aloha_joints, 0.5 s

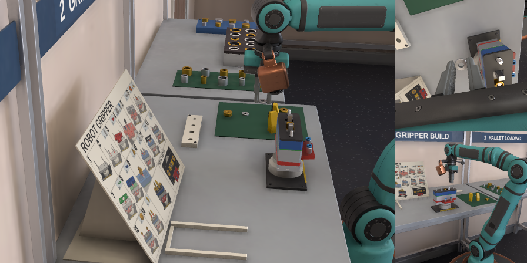R joints -2 -25 115 -1 90 -78, 405 10 168, 0 -1 -100, -98 17 -1, 21. Camera 729 1506 798, -9 -90 -43, -100 9 3
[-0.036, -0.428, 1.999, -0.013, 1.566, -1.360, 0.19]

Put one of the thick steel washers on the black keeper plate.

[-0.426, -0.438, 1.990, -0.002, 1.588, -0.972, 0.00]
